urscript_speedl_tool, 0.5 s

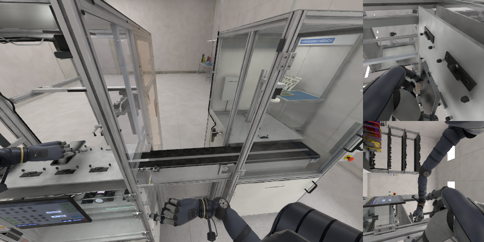R -71 530 224, -87 25 43, -49 -55 -67, 72, tips 15 -12 123, 15 105 123, 6 43 74, -10 40 66, -22 39 60. L -543 435 422, -9 59 80, -99 0 -12, 47, tips 16 -4 125, 16 -88 126, 7 -43 64, -10 -41 57, -21 -40 52. Base. Head -29 32. Camera 823, 0 52 85, 100 0 0

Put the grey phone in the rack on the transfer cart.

speedl(in_tool([0.000, 0.000, 0.000, 0.00, 0.00, 0.00]), a=5) # right
rq_move(65) # right
set_thumb([0.000, 0.000, 0.000]) # right
set_index([0.000, 0.000, 0.000]) # right
set_middle([0.000, 0.000, 0.000]) # right
set_ring([0.000, 0.000, 0.000]) # right
set_little([0.000, 0.000, 0.000]) # right
speedl(in_tool([-0.087, -0.028, -0.159, -0.43, -0.27, -0.36]), a=5) # left
rq_move(170) # left
set_thumb([0.000, 0.000, 0.000]) # left
set_index([0.000, 0.000, 0.000]) # left
set_middle([0.000, -0.002, -0.003]) # left
set_ring([-0.002, -0.002, -0.002]) # left
set_little([-0.001, -0.002, -0.002]) # left
set_base([0.000, 0.000, 0.000])
set_head([0.00, 0.00])
